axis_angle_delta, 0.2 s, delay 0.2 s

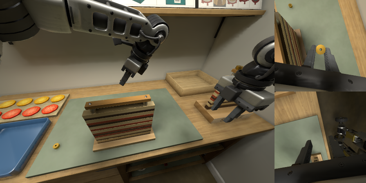R 339 -302 241, 0 0 -100, -98 -18 0, 43. L 462 56 301, 14 50 -85, 96 -27 0, 23. Base. Head 0 38. Camera 126 0 502, 79 0 -61, 0 -100 0

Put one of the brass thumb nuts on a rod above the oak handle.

right position: 0.0 0.0 0.0
left position: -5.8 -8.0 2.9; rotation: 0.01 0.03 1.00 10.4; gripper: 0.0
base: 0.0 0.0 0.0
